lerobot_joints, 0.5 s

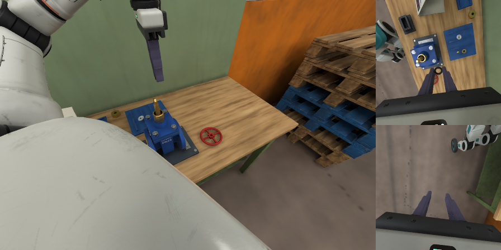R joints -8 125 1 71 126 -93 9, 382 -588 1128, 0 0 -100, 40 92 0, 45. L joints 130 72 -100 105 110 -113 9, 373 384 1123, 1 0 -100, 46 89 1, 25. Torso joints 360. Base. Head 40 49. Camera 130 50 1327, 50 43 -75, 64 -76 0
{"right_j1.pos": -8.4, "right_j2.pos": 125.2, "right_j3.pos": 0.5, "right_j4.pos": 71.1, "right_j5.pos": 125.9, "right_j6.pos": -92.8, "right_j7.pos": 8.6, "right_grip.pos": 35, "left_j1.pos": 130.2, "left_j2.pos": 71.8, "left_j3.pos": -100.4, "left_j4.pos": 105.1, "left_j5.pos": 109.7, "left_j6.pos": -113.2, "left_j7.pos": 8.8, "left_grip.pos": 20, "t1.pos": 360.3, "forward.pos": 0.0, "left.pos": 0.0, "turn_left.pos": 0.0, "pan.pos": 40.1, "tilt.pos": 48.7}

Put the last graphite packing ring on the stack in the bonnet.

{"right_j1.pos": -8.5, "right_j2.pos": 125.2, "right_j3.pos": 0.6, "right_j4.pos": 71.2, "right_j5.pos": 125.9, "right_j6.pos": -92.7, "right_j7.pos": 8.7, "right_grip.pos": 35, "left_j1.pos": 151.7, "left_j2.pos": 69.0, "left_j3.pos": -112.2, "left_j4.pos": 112.6, "left_j5.pos": 124.6, "left_j6.pos": -114.6, "left_j7.pos": 19.7, "left_grip.pos": 17, "t1.pos": 360.7, "forward.pos": 0.0, "left.pos": 0.0, "turn_left.pos": 0.0, "pan.pos": 40.1, "tilt.pos": 48.7}
